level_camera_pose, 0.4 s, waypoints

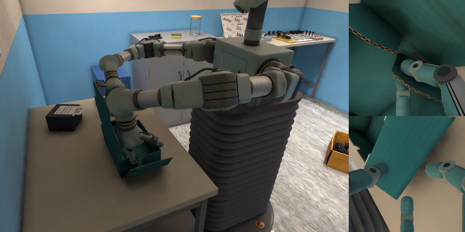R -219 510 920, 30 65 -70, -30 76 57, 52, tips 0 -34 147, 30 17 146, -29 17 147. L -121 556 647, 9 99 5, 13 4 -99, 66, tips 0 0 144, 96 -54 129, -7 -10 142. Base. Camera 602, 1 50 87, 100 -3 0
R445628480530565430470576557052t500500500i500500500m500500500 L470639412509599505513504401066t500500500i500500500m500500500 B500500500

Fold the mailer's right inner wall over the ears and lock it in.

R445631480532560427472580553051 L470640412508600504513503401066t500487491i496502504m511513491
